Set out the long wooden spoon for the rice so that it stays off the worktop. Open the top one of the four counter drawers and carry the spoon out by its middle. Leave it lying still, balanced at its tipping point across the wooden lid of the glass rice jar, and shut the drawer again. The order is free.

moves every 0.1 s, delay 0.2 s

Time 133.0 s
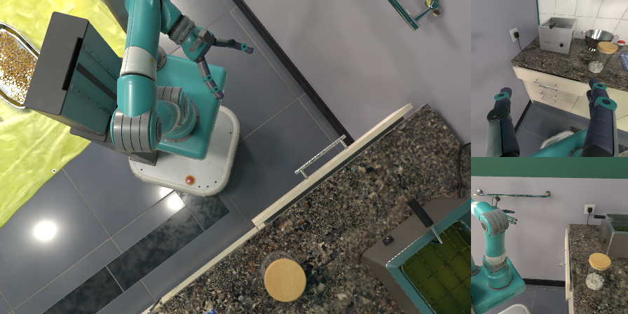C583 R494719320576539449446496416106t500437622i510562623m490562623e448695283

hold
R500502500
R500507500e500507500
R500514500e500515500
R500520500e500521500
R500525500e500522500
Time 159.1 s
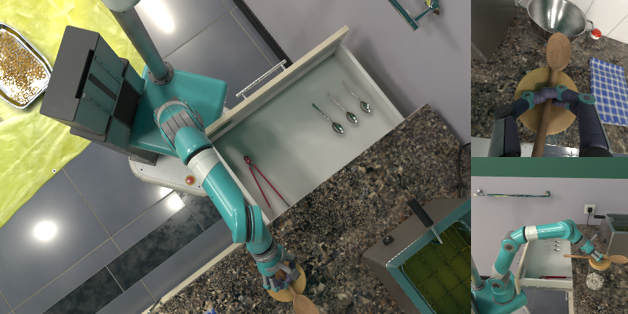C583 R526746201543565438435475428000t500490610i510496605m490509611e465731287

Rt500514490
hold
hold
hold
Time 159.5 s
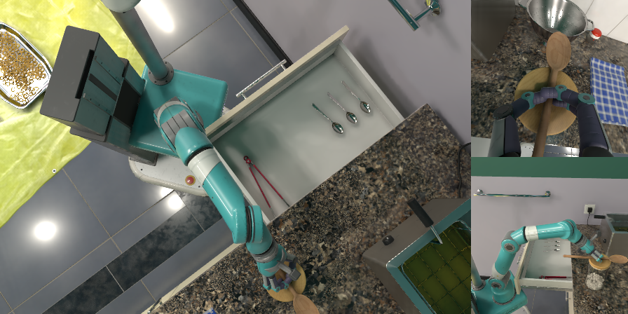C583 R526746201543565438435475428000t500490610i510496605m490509611e465731287

hold
Rt500510494i500498499m500486492
R500499500t500503498i500499500m500495498
Rt500499500i500501500m500501500
Rt500497500i500503500m500502500
Rt500496500i500504500m500504500
R500499500t500495500i500506501m500505500
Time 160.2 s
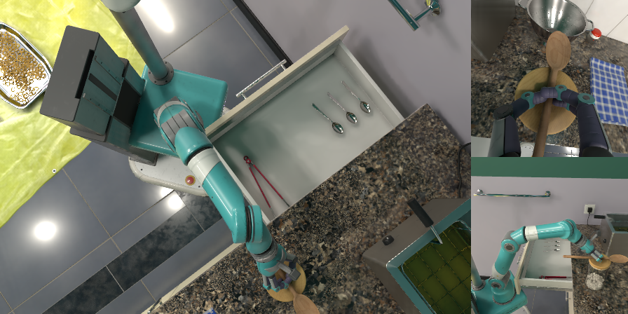C583 R526746201543565438435475428000t500490610i510496605m490509611e465731287

R500495500499500499500t500490499i500515502m500511499
R500491500497500498500t500493498i500518503m500507498
R499483502495499495500t500496498i500516503
R498478506494498493500
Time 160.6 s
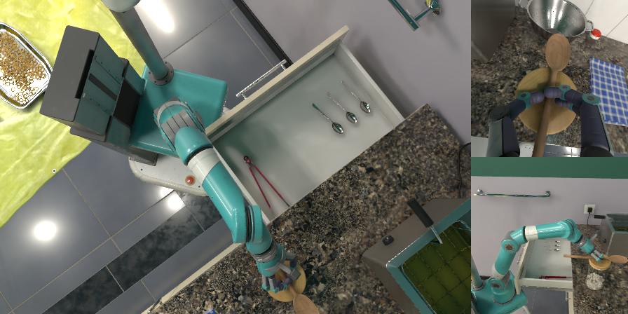C583 R526745201544565438435475428010t500484610i510502606m490515611e465731287

R498481513494496493500i500505501
R500487522496495493500
R502495533497493492500
R503500542498492490500
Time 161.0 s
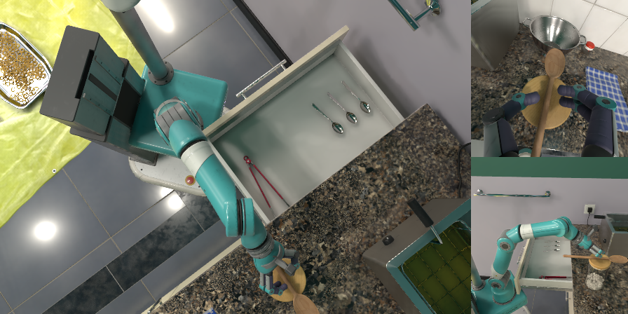C583 R525738204550556434435475429024t500480608i510517609m490519609e462729292

R504506549498491489500
R505511552498492488500
R504518551499494486500
R502523549501497485500
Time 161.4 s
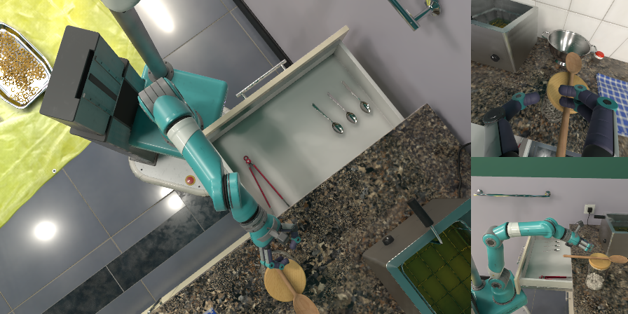C583 R527737220564546438440480423024t500480608i510518609m490519609e452725307

R500526544503500486500
R500526540504502486500
R500524537505503487500
R501522535505503489500
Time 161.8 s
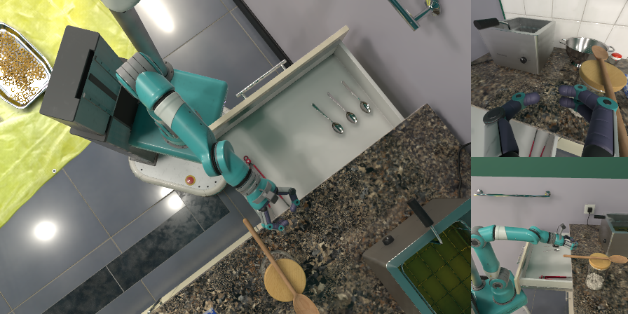C583 R528745240575531441440492420024t500480608i510518609m490519609e439726320

R503521535506503492500
R505521536507504494500
R505522539508503496500
R505521541509502497500
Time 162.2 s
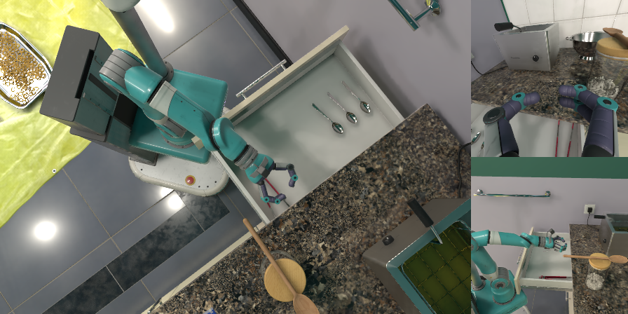C583 R529754255577522439437508423024t500480608i510518609m490519609e430729322

R502517545510501499500
R499514549511500500500
R494513552513498501500
R492513553514497503500
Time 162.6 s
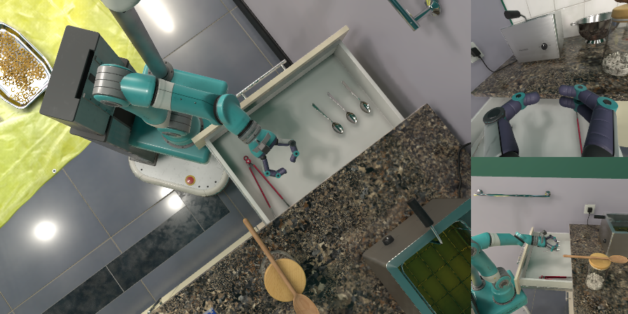C583 R531762273575526439435520427024t500480608i510518609m490519609e425729313

R490514553513496505500
R490515553513496506500
R490516553512496507500
R491516553511496508500
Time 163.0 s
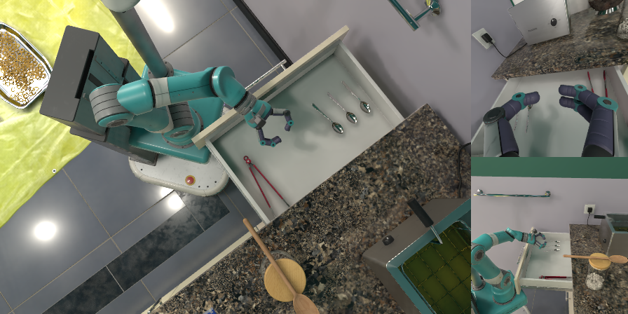C583 R527768294576538447436530429024t500480608i510518609m490519609e425730302

R491516554509496508500
R491516554508497508500
R491519553507499509500
R490522551506500508500
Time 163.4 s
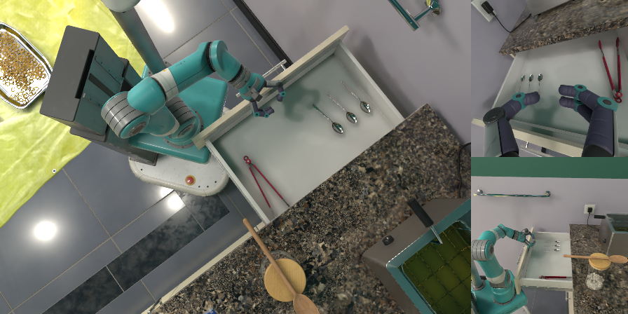C583 R523775316574553458436534430024t500480608i510518609m490519609e434728298

R488526549504501508500
R486530546503502507500
R485536541502504507500
R485541535500505506500
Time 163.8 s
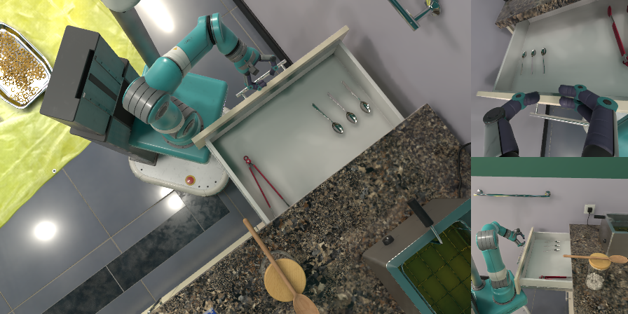C583 R518784337567564462433531433024t500480608i510518609m490519609e446725307

R487546527499506506500
R489550519497506505500
R494548510497505505500
R498544503498503504500
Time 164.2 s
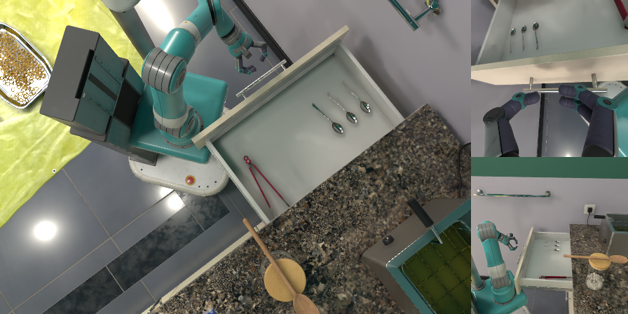C583 R512801352559569457426524437024t500480608i510518609m490519609e455727325

R505533494499502503500
R510522485499502502500
R519511475499501501500
R525504467498500500500
